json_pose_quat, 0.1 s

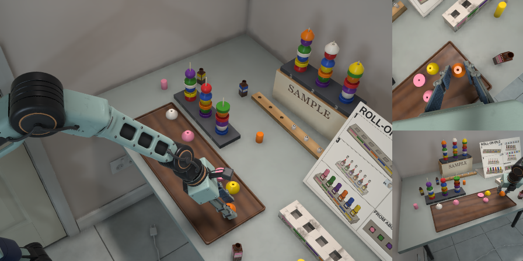R 648 -287 56, 42 -25 -87, -51 -86 0, 39. Camera 197 -749 1091, 39 53 -75, 80 -60 -1
{"arm": {"position": [0.648, -0.287, 0.056], "rotation": [0.068, 0.933, -0.255, 0.246], "gripper": 0.039}}

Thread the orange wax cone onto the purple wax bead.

{"arm": {"position": [0.656, -0.267, 0.081], "gripper": 0.036}}
